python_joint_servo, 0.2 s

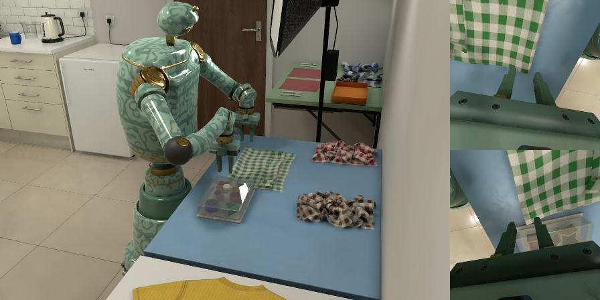R joints 61 48 -77 131 100 -116 31, 339 -175 844, 0 0 -100, 100 -5 0, 33. L joints 46 34 -58 126 106 -141 33, 358 135 843, 2 0 -100, -100 6 -2, 33. Torso joints 302. Base. Camera 737 -1626 1638, -24 87 -43, 97 25 -2
right.servo_j([1.059, 0.831, -1.337, 2.291, 1.741, -2.028, 0.543])
right.gripper.move(0.033)
left.servo_j([0.794, 0.586, -1.020, 2.192, 1.846, -2.458, 0.583])
left.gripper.move(0.033)
torso.move(0.302)
base.move(0.000, 0.000, 0.000)

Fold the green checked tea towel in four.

right.servo_j([1.056, 0.830, -1.337, 2.287, 1.736, -2.026, 0.540])
left.servo_j([0.789, 0.586, -1.019, 2.191, 1.840, -2.456, 0.580])
